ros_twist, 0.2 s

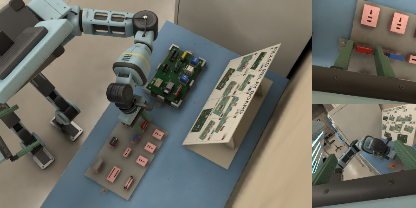R 417 -125 402, 20 98 -7, 93 -21 -30, 110. L 565 203 37, 41 9 -91, 22 -98 0, 41. Base. Camera 989 -194 1591, -26 29 -92, 74 68 0

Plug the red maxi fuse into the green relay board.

right_twist: {linear: {x: 0.000, y: 0.000, z: 0.000}, angular: {x: 0.00, y: 0.00, z: 0.00}}
right_gripper: {position: 0.110}
left_twist: {linear: {x: 0.000, y: 0.000, z: -0.003}, angular: {x: 0.00, y: 0.00, z: 0.00}}
left_gripper: {position: 0.041}
cmd_vel: {linear: {x: 0.000, y: 0.000}, angular: {z: 0.00}}
